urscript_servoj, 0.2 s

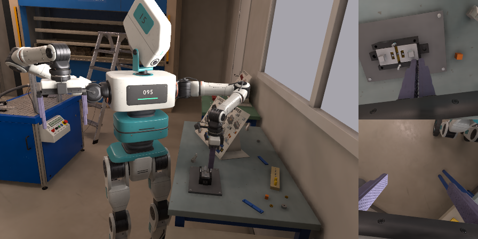R joints 17 118 11 121 -52 99 -148, 284 -370 325, 0 0 -100, 0 100 0, 128. L joints 98 62 -110 125 -94 77 -58, 363 255 65, -1 0 -100, -86 50 0, 4. Torso joints 403. Base. Camera 1260 -378 678, -84 42 -33, 43 90 6
servoj([0.2943, 2.0562, 0.1900, 2.1061, -0.9044, 1.7254, -2.5796]) # right
rq_move(0) # right
servoj([1.7021, 1.0788, -1.9179, 2.1737, -1.6456, 1.3457, -1.0057]) # left
rq_move(248) # left
set_torso([0.403])
set_base([0.000, 0.000, 0.0000])

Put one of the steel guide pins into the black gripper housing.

rq_move(218) # left
set_base([0.000, 0.000, 0.0001])
